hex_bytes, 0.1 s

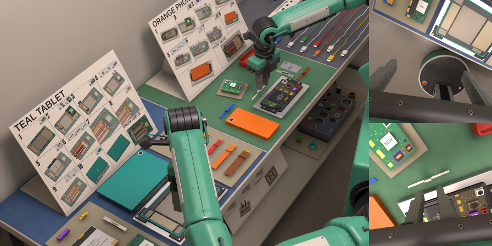R 208 1270 1626, 0 100 1, 73 0 68, 22. L -39 1091 999, 0 100 0, 34 0 94, 110. Base. Camera 1318, -3 66 75, 100 4 0

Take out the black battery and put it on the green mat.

78783E7F07FB7FEA20E24800800800800800800000800800800
